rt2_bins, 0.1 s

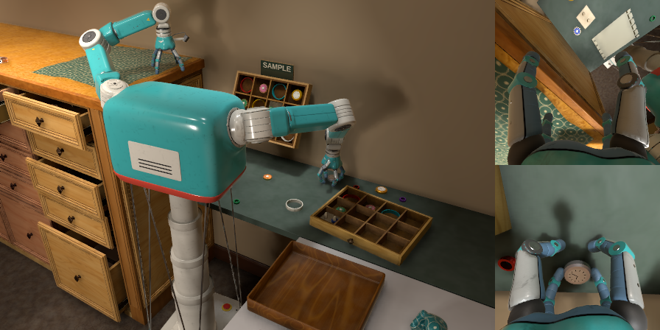R 505 -400 13, -1 1 -100, 76 65 0, 57, tips 0 -32 122, 29 0 121, 0 38 123, -38 0 123. L 386 289 461, 0 0 -100, 0 -100 0, 126, tips 0 73 123, 73 0 123, 0 -73 123, -73 0 123. Base. Camera -1083 -797 1021, 78 38 -50, 43 -90 -2

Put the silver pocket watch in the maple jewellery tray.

0 123 129 128 128 128 128 131 128 128 128 128 128 128 128 128 128 128 128 128 128 128 128 128 128 128 0 128 128 128 128 128 128 128 128 128 128 128 128 128 128 128
